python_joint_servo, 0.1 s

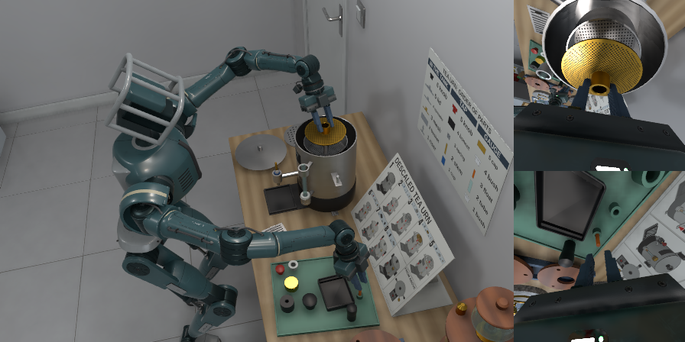R joints 98 32 -117 55 -89 66 -116, 660 -344 92, 27 -21 -94, 62 78 0, 20. L joints 114 29 -96 68 116 -78 -20, 590 113 328, 23 -37 -90, 86 50 1, 33. Torso joints 332. Base. Camera 518 -1146 1432, -10 69 -71, 99 2 -11
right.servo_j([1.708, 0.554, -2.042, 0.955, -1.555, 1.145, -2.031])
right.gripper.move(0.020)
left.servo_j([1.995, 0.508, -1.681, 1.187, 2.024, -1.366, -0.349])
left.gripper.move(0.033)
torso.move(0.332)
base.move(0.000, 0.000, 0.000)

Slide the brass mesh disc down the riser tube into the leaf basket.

right.servo_j([1.708, 0.554, -2.042, 0.955, -1.555, 1.145, -2.030])
left.servo_j([1.994, 0.509, -1.681, 1.190, 2.023, -1.364, -0.348])
left.gripper.move(0.022)
